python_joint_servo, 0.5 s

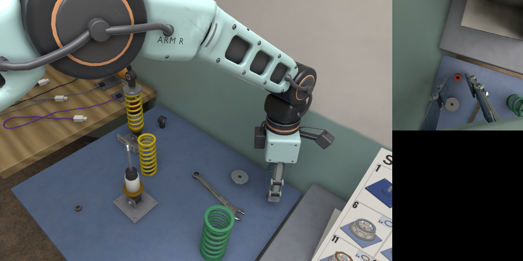R joints 19 68 -4 53 -3 52 44, 669 -272 50, 6 -14 -99, -89 -46 0, 46. Torso joints 251. Base. Camera 214 -333 569, 63 40 -66, 58 -81 6
arm.servo_j([0.327, 1.188, -0.074, 0.931, -0.046, 0.916, 0.771])
arm.gripper.move(0.046)
torso.move(0.251)
base.move(0.000, 0.000, 0.000)

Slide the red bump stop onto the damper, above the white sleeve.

arm.servo_j([0.331, 1.237, -0.075, 0.903, -0.044, 0.893, 0.771])
